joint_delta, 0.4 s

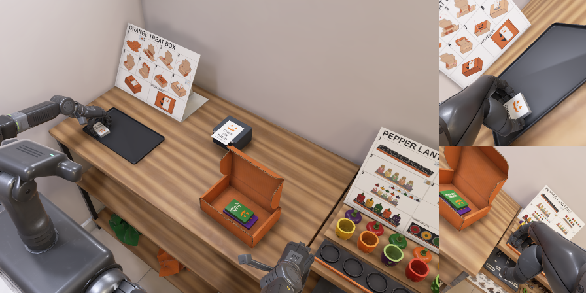R joints 5 123 -28 123 54 -9 61, 415 -412 954, 18 3 -98, 97 13 18, 55, tips 15 12 124, 21 82 125, 4 82 126, -13 82 122, -27 85 109. L joints 71 74 -83 70 102 -37 -20, 528 540 819, 3 0 -100, -99 15 -3, 41, tips 15 -16 124, 21 -72 125, 4 -72 126, -13 -72 122, -28 -69 109. Torso joints 259. Base. Camera -78 -559 1958, 53 42 -74, 61 -79 -1

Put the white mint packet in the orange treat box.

R500500500500500500500499t500500500i500500500m500500499r500500500l500499500 L541524521534468441534485t501482496i500509499m500506499r500502500l500500500 B500500500
